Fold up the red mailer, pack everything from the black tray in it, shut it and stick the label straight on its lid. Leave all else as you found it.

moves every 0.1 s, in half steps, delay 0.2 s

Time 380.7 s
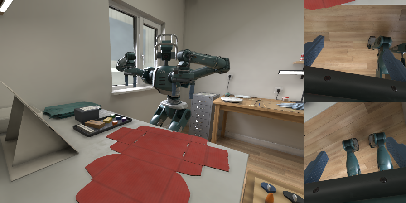C513 R463528519500600500438500578110e433489586 L547533444500600501437500578110e613488477

hold
R500496500 L500496500
R500486500e500486500 L500486500e500486500
R500472500e500472500 L500472500e500472500
R500460500e500460500 L500460500e500460500
R500450500e502454500 L500450500e498454500
R500450500e502454500 L500448500e498452502
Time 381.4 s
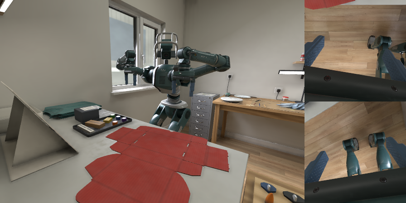C513 R463523519500600500438500578110e433486586 L547529444500600501437500578110e613485477

R500456500e502458500 L500456500e500456502
R500462500e500462500 L500462500e500462500
R500460500e500462500 L500462500e500462500
R500462500e500462500 L500462500e500462500
R500464500e500462500 L500464500e500462500
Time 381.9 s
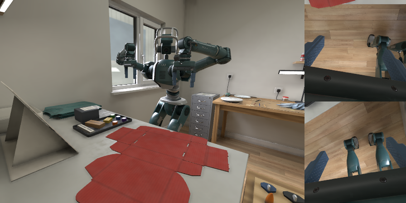C513 R463511519500600500438500578110e433474586 L547517444500600501437500578110e613473478

R500464500e500462500 L500464500e500462498
R500462500e498460500 L500462500e500462498
R500456500e500456500 L500456500e500458500
R500458500e500458500 L500456500e500458500
R500458500e500460500 L500458500e500458500
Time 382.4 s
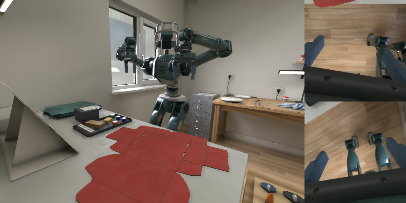C513 R463501519500600500438500578110e433464586 L547507444500600501437500578110e613463477

R500462500e498460500 L500464500e500460500
R500470500e498464500 L500472500e502466498
R500486500e498478500 L500484500e502480498
R500496500
hold
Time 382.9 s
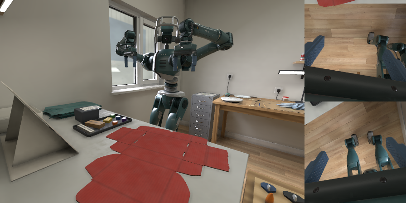C513 R463491519500600500438500578110e433453586 L547497444500600501437500578110e613453477

hold
hold
hold
B501501501
B503504503
B506508507
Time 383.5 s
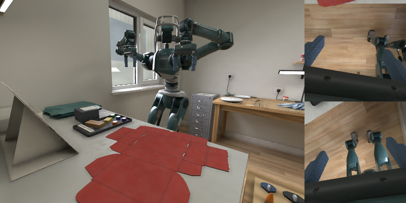C513 R463491519500600500438500578110e433453586 L547497444500600501437500578110e613452477

B510513511
B513518514
B516522517
B519525521
B521528524
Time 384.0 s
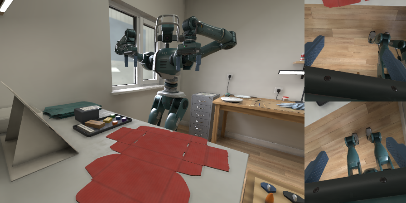C513 R465491511500600500435500576110e433453576 L551497438500600501435500576110e617452473

B523531526
B525534527
B527536529
B528537531
B529539532
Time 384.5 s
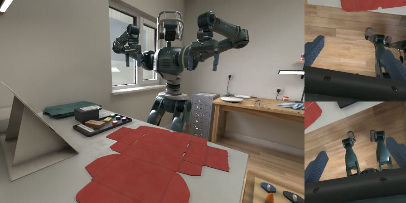C513 R473491486500600500429500570110e436453548 L565497421500600501429500570110e628452461

B530540533
B530541533
B529540533
B529539532
B528538532
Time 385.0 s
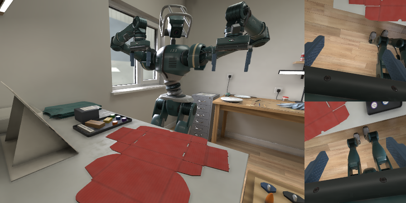C513 R488491452500600500421500561110e443453510 L586497399500600501421500561110e644452446

B527537530
B525535528
B524532526
B522529524
B519525522
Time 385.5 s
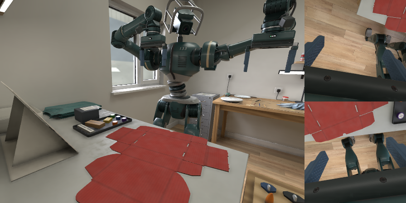C513 R505491423500600500415500552110e455453475 L609497381500600501415499552110e661452434

B516522518
B514518515
B511514512
B508510509
B504505504
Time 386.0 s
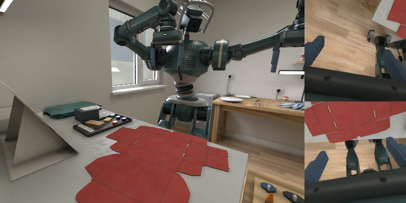C513 R519491404500600500411500546110e464452453 L626497370500600501411499546110e673452427

hold
hold
hold
hold
hold
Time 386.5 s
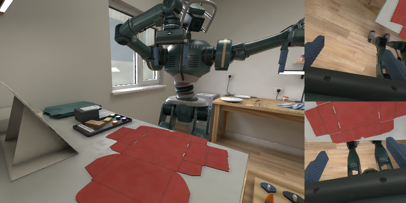C513 R521491401500600500410500544110e466453448 L629497368500600501410500544110e675452426

hold
hold
R480520499500500500492
R459542495500500500479
R435562494
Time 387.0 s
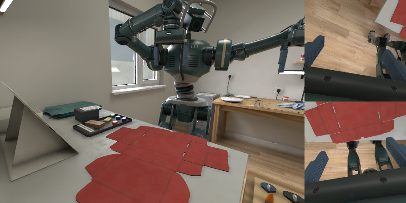C513 R521492401500600500410500544110e466453448 L629497368500600501410500544110e675452426

R423572494500500500476
R419580494
R419582494500500500480
R416580492
R416580492500500500482
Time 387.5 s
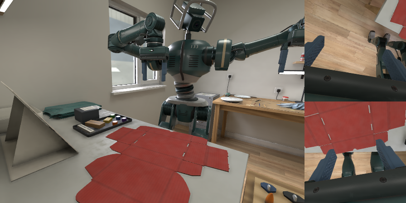C513 R503510399500600500410500544071e455462454 L629497368500600501410500544110e675452426

R416580492
R417582494500500502482
R418580492
R418580492498498500482
R418580492
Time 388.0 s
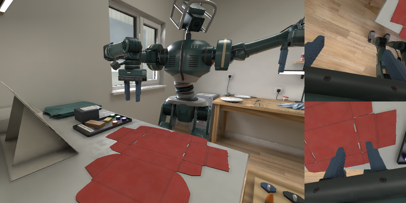C513 R481531398500600501410500544035e446474462 L629497368500600501410500544110e675452426

R419582494500500500483
R431586495
R447590495498500500487
R469584496
R486568498
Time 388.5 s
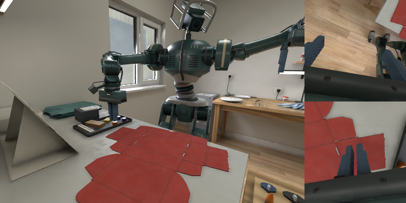C513 R461553396500600501410500544003e443484467 L629497368500600501410500544110e675452426

R498538498
R500514498
R500500500
hold
hold
